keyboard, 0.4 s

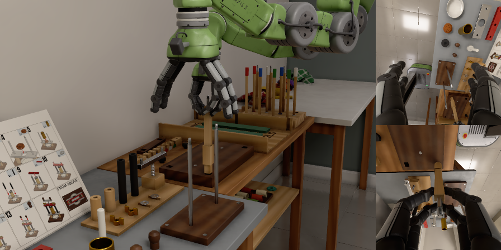R 44 306 1274, -12 97 -23, 88 -1 -48, 11, tips 18 -12 146, 18 15 146, -18 5 145, -18 -4 145. L 8 193 839, 0 100 0, -92 0 39, 126, tips 18 74 147, 18 -74 147, -18 -74 147, -18 74 147. Base. Camera 1301, 0 26 96, 100 2 0

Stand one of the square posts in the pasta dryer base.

R> f16 x11
